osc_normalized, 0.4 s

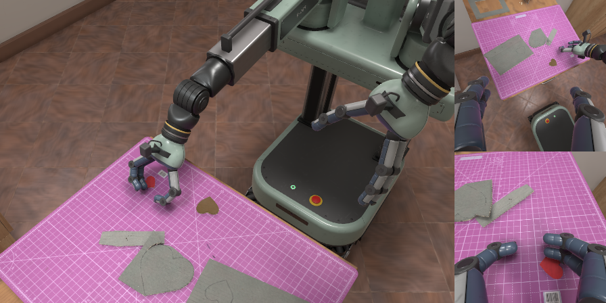R 767 -157 16, 66 -2 -75, -3 -100 0, 37, tips 0 -27 130, 12 26 131, -12 27 131. L 629 195 280, 40 -34 -85, -46 -88 13, 126, tips 0 75 145, 12 -74 147, -12 -74 147. Camera 1068 299 777, -51 -40 -76, -61 79 0

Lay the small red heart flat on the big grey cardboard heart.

[-0.023, -0.023, 0.064, 0.108, 0.221, -0.256, 0.42, 0.000, 0.000, 0.000, 0.000, 0.000, 0.000, 0.000, 0.000, 0.000, 0.000, 0.000, 0.000, 0.000, 0.000, 0.000, -1.00, 0.000, 0.000, 0.000, 0.000, 0.000, 0.000, 0.000, 0.000, 0.000]
